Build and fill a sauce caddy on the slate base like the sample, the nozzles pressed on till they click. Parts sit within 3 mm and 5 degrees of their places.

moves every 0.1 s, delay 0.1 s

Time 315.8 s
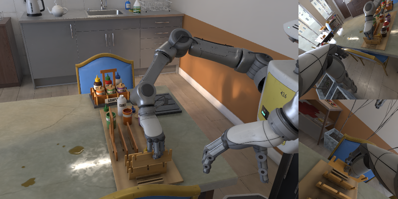C529 R511653440501600493526493404000t517542633i526557635m507557634r489547560e539576538 L552603359500600500594500465104t509510633i525388635m507387635r489387631e633607311

R508472551499500499500t506546470
R508476554t506546470e518482545
R508478554t506546471e520484544
R508484555t505546471
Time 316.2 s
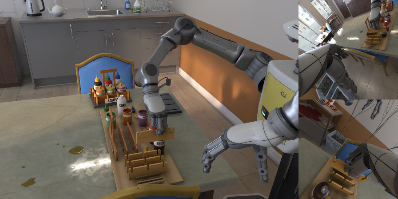C529 R515643461501600492526492404000t517542633i526557635m507557634r489547560e548568558 L552603360500600500594500465104t509510633i525388635m507387635r489387631e633608311

R508490557t505546471
R508496558t505546470
R509498559t505546471
R509500559500500499500t505546471
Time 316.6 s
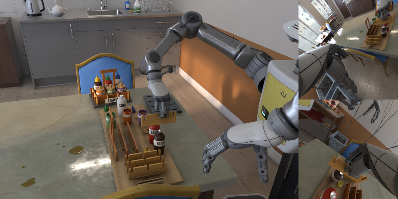C529 R519640488502600492526492404000t517542633i526557635m507557634r489547560e559567577 L552603360500600500594500465104t509510633i525388635m507387635r489387631e633608311

R509501559t505546471
R508503558t505546471
R508505558t505546471
R508510557t505546471e528506529
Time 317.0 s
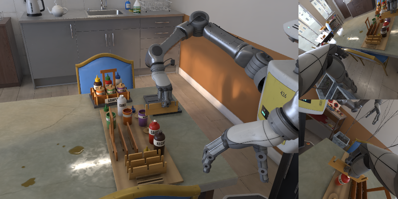C529 R523641508502600491526491404000t517542633i526557635m507557634r489547560e572570592 L552603360500600500594500465104t509510633i525388635m507387635r489387631e633608311

R509515556500500500500t505546471e527508526
R509519555t505546471e525510523
R508522554t505546471
R507523553t505546471
